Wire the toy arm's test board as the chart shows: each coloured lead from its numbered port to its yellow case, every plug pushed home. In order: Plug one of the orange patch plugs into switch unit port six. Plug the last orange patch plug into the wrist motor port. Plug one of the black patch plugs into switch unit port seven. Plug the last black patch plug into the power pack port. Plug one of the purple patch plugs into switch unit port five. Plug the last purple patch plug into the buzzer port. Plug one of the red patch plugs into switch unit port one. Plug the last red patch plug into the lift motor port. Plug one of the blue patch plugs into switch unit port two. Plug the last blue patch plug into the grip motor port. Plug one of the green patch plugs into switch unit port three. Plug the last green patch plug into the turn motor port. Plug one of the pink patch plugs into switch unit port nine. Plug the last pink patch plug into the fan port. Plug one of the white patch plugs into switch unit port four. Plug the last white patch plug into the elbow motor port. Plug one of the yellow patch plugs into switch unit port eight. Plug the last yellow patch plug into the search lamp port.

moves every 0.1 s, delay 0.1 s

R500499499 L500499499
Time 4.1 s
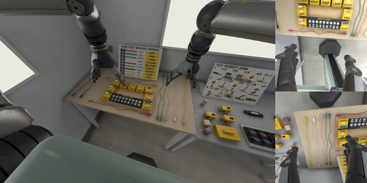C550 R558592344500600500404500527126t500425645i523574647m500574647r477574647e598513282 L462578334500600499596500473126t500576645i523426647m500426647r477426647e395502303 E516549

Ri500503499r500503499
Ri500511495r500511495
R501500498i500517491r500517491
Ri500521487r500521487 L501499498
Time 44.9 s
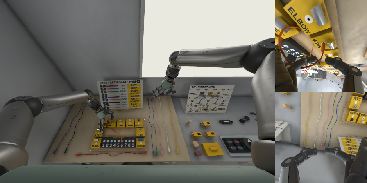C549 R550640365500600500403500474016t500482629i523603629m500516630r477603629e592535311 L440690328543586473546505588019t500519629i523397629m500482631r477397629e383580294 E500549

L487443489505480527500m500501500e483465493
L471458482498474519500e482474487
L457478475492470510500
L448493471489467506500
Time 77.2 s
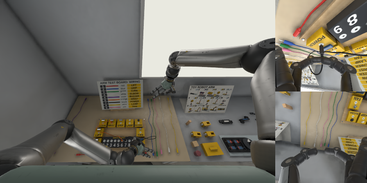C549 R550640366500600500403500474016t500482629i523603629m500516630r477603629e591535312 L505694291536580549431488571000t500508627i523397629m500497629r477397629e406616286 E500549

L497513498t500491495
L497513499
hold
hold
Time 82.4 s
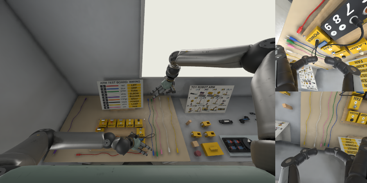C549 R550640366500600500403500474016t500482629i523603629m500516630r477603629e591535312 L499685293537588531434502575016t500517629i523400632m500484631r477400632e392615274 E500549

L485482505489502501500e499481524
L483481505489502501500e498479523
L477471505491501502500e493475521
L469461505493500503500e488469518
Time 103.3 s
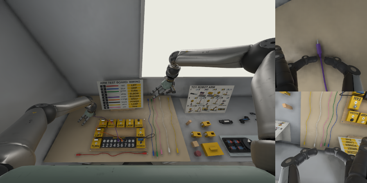C549 R550640365500600500403500474016t500482629i523603629m500516630r477603629e591535311 L379712354455588513549512587014t500516627i523397629m500484631r477398629e392594295 E500549

hold
Lt500503503
hold
Lt500501503m500502500
L500500496t500497502m500505500
L500499495m500505500
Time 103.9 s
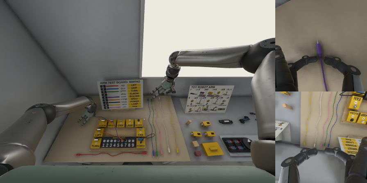C549 R550640365500600500403500474016t500482629i523603629m500516630r477603629e591535312 L380712354455589513549512587013t500516628i523397629m500485631r477398629e392594295 E500549

Lt500496501m500505500
Lt500497501m500505500
L500501498t500497501m500505500
Lt500497500m500505499
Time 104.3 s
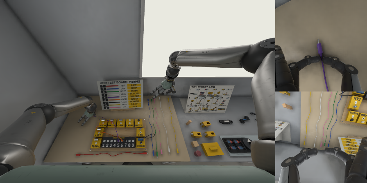C549 R550640365500600500403500474016t500482629i523603629m500516630r477603629e592535311 L380712353455589513549512586003t500512629i523397629m500491631r477398629e391594294 E500549

Lt500497500m500506499
L499499497t500496500
L499496497m500506500
L500491497t500500499m500502499
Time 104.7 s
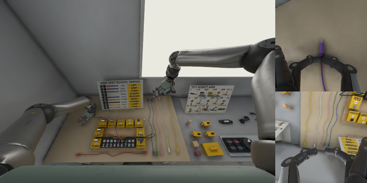C549 R550640365500600500403500474016t500482629i523603629m500516630r477603629e591535311 L379712353455589513549512586000t500510629i523397629m500494632r477398629e391594294 E500549

L503482498t500495496i500502501m500511493r500502502
L506474498t500490493i500505504m500517488r500505504
L510471497t500491495i500506505m500514491r500506505
L512472495t500491494i500506505m500515490r500506505
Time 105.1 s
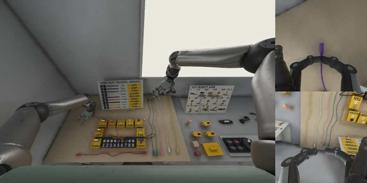C549 R550640365500600500403500474016t500482629i523603629m500516630r477603629e592535311 L381704352455589513549512586000t500510629i523401632m500495632r477400631e388590294 E500549

L510478496t500489493i500506505m500517488r500506505
L507486497t500488492i500507505m500519486r500507505
L504492499i500507505m500518486r500507504
Lt500492495i500507504m500513491r500507504
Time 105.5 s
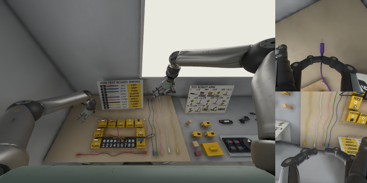C549 R550640365500600500403500474016t500482629i523603629m500516630r477603629e592535311 L385696351455589513549512586000t500510629i523408638m500496631r477408637e384585293 E500549

Li500507504r500507504
Lr500507504
Li500493495r500493495
Li500486490r500485490
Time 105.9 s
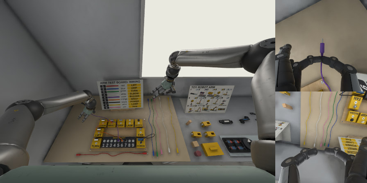C549 R550640365500600500403500474016t500482629i523603629m500516630r477603629e592535311 L385696351455589513549512586000t500510630i523415642m500495632r477416642e384585293 E500549

Li500486490
Li500488490r500490492
Lr500493495
hold
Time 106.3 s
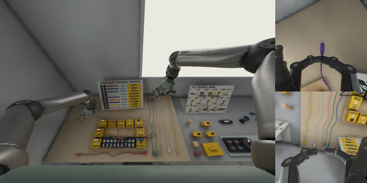C549 R550640365500600500403500474016t500482629i523603629m500516630r477603629e592535311 L385696351455589513549512586000t500510630i523400631m500495632r477400631e384585293 E500549

hold
hold
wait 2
L507480491498501498500
L514461483495502495500
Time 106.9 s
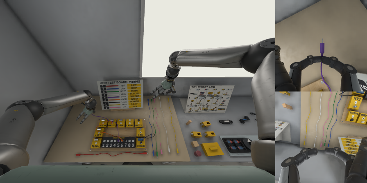C549 R550640365500600500403500474016t500482629i523603629m500516630r477603629e592535311 L385695351455589512549513586000t500510630i523397628m500495632r477396628e384585293 E500549

L518448478493503493500e482470496
L521446473491503491500e485460500
L526451466490503490500e488456501
L532461461490503490500e493459502
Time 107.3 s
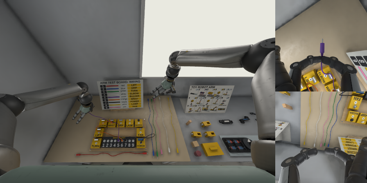C549 R550640365500600500403500474016t500482629i523603629m500516630r477603629e592535311 L394674341466594505554515583000t500510630i523397628m500495632r477396628e376573291 E500549

L540478457490503490500e501465507
L547491458490503490500e507476511
L555498469490503490500e516494517
L562501482490504489500e525498525
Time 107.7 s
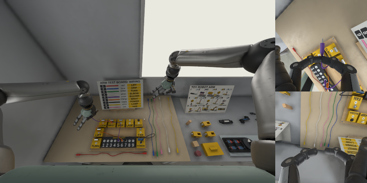C549 R550640365500600500403500474016t500482629i523603629m500516630r477603629e592535311 L412666324480598493561517578000t500510629i523397628m500495632r477396628e375557292 E500549

L565502493490504488500e532497529
L564502500491503489500e535502528
L566501503492503489500
L566503502492504489500
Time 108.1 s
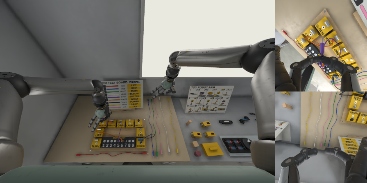C549 R550641365500600500403500474016t500482629i523603629m500516630r477603629e591535311 L440668322495598481567517572000t500510629i523397628m500495632r477396628e387558303 E500549

L565502503492504488500
L565502503492503488500
L564503503493503488500
L564503503493503488500
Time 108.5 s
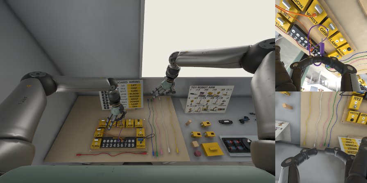C549 R550641365500600500403500474016t500482629i523603629m500516630r477603629e591535311 L468669323510595469574514566000t500510629i523397628m500495632r477396628e402564312 E500549

L565504503494503488500
L562508503494503488500
L554523502495503489500
L541538501496502491500
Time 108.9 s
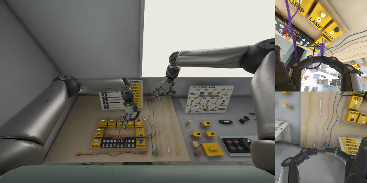C549 R550641365500600500403500474016t500482629i523603629m500516630r477603629e591535311 L495673325525588459578507562000t500510629i523397628m500495632r477396628e421572317 E500549

L521544500497501494500
L506542499
L498525499
hold
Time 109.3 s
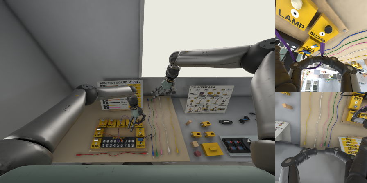C549 R550641365500600500403500474016t500482629i523603629m500516630r477603629e591535311 L504690325530584455580504560000t500510629i523397628m500495632r477396628e437584315 E500549

L498500499
hold
hold
hold
hold
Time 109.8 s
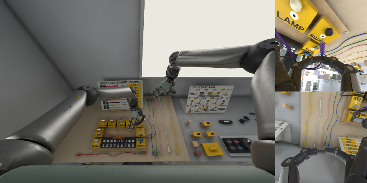C549 R550641365500600500403500474016t500482629i523603629m500516630r477603629e591535311 L504691325530584455580504560000t500510629i523397628m500495632r477396628e437585314 E500549

hold
L498499499
hold
hold
hold
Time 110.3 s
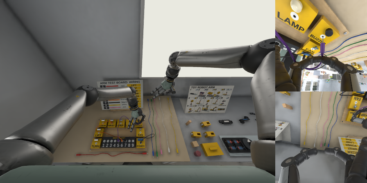C549 R550641365500600500403500474016t500482629i523603629m500516630r477603629e591535311 L503691325530584455580504560000t500510629i523397628m500495632r477396628e437585314 E500549

L499499498500500499500
L498501499498500498500
L498503500496499498500
L500504499497499499500
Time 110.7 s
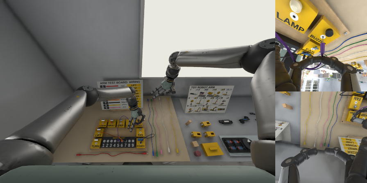C549 R550641365500600500403500474016t500482629i523603629m500516630r477603629e591535311 L503692325531583454580504560000t500510629i523397628m500495632r477396628e437586314 E500549

L502504496
L503505494
L503505494
L500503497
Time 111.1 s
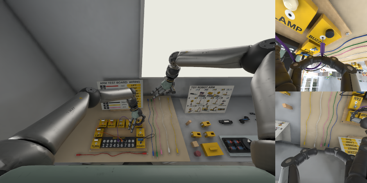C549 R550641365500600500403500474016t500482629i523603629m500516630r477603629e591535311 L504694324532582452579504561000t500510629i523397628m500495632r477396628e440587313 E500549

L496501501
L494498504500499500500
L492496505500497500500
L491497506499492499500
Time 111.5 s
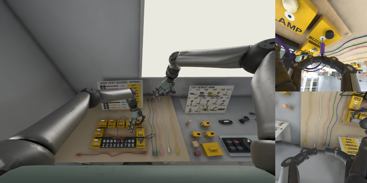C549 R550641365500600500403500474016t500482629i523603629m500516630r477603629e591535311 L503694325533582453579504561000t500509629i523397628m500495632r477396628e440588314 E500549

L491499506499489499500
L493500503499491499500
hold
L498502499
